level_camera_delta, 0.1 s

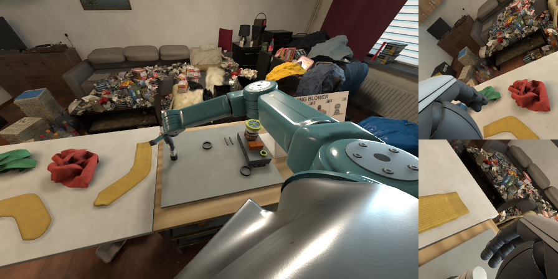R -184 478 450, 1 100 0, -53 0 85, 38, tips 15 21 124, 21 73 125, 4 73 125. L -456 67 55, 0 100 0, 67 0 -75, 96, tips 15 12 123, 21 -106 124, 4 -106 125. Head -42 45. Camera 593, 0 70 71, 100 0 0

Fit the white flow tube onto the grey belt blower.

R500519500500500500483t500511500i500491500m500489500 L500500500500500500500 E500500
